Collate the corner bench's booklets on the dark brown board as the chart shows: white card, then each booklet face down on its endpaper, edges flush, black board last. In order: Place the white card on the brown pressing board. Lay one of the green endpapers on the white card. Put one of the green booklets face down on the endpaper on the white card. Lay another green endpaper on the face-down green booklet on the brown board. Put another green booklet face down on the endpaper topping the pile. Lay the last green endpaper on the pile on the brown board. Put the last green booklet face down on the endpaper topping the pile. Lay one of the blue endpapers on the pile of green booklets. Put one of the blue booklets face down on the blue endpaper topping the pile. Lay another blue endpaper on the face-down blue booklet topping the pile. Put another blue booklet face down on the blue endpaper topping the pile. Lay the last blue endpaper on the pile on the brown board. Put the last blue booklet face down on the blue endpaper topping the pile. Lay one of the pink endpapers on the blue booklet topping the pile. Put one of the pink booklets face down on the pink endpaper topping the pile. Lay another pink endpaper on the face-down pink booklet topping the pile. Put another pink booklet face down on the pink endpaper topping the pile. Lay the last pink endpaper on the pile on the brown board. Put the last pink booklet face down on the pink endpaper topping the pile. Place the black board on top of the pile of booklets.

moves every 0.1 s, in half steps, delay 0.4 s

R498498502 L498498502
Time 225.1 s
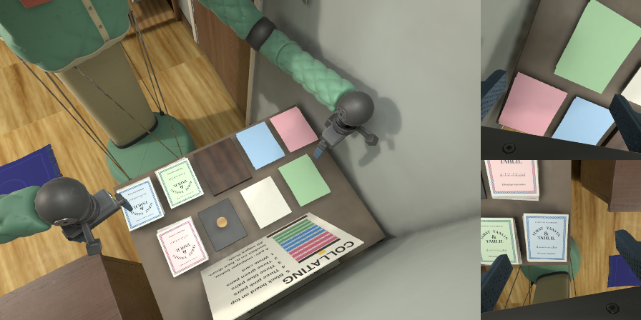C568 R422690286500600500423500436110e298635260 L576714353500600500423500436110e522704458

hold
L498494498
R500496502 L498490492498500500500
L495486484496502498500
L495482478496504498500e509490477
L492478472496504498500e512486473
L490474467494504498500e512484469
L487470459492504498500e512484465
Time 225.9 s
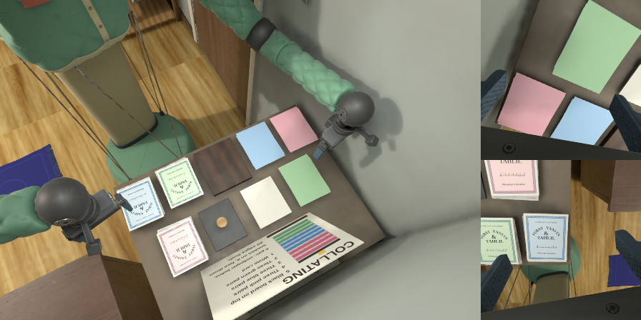C568 R422690286500600500423500436110e298635260 L575713351500600499423500437110e522704457

L485462453492504496500e514480461
L483458447490506497500e515478457
L480452443490508497500e515476455
L478448439488508497500e517474451
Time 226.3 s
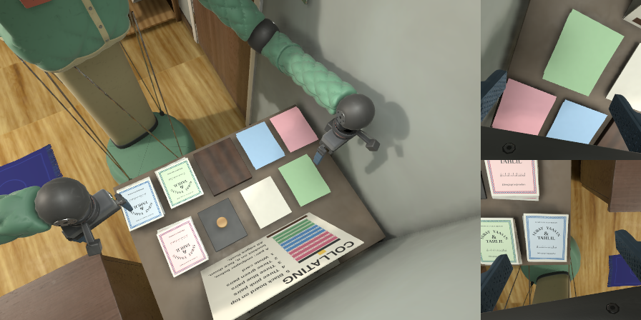C568 R422690286500600500423500436110e298635260 L574708343502600495421498439110e524701453

L474442431488508497500e517470447
L472438430488508497500e519466445
L468434428486510497500e519464443
L465430426486510495500e519462443
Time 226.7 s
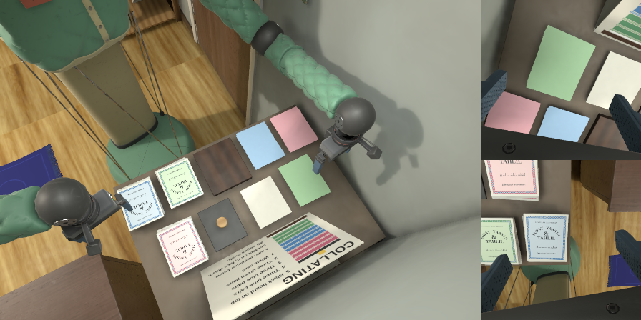C568 R422690286500600500423500436110e298635260 L570701333503599489418497442110e527698448

L461426424486510495500e518458441
L455418421484510495500e518452439
L453416423484512495500e516448439
L449412423484512495500e516444437
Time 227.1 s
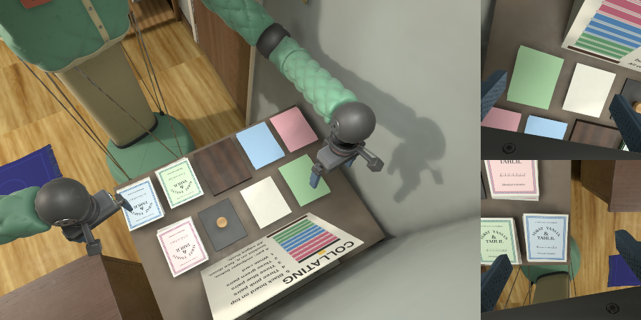C568 R422690286500600500423500436110e298635260 L564687315506598479414494449110e532690436

L445410425486512495500e516442437
L439406426484514495500e516438437
L436404430484514495500e514436439
L434404434484514495500e512432439
